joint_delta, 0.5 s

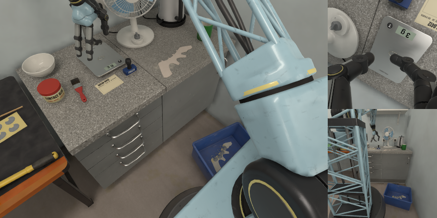R joints 20 59 33 68 -50 65 -87, 911 -120 892, 4 -28 -96, -34 90 -28, 30, tips 0 -28 176, 30 125 157, 0 25 178, -30 124 157. Torso joints 476. Camera 141 196 1406, 45 -39 -80, -67 -75 0

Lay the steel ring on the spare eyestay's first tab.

R517606539392585485583501t500500500i500500501m500500500r500500501
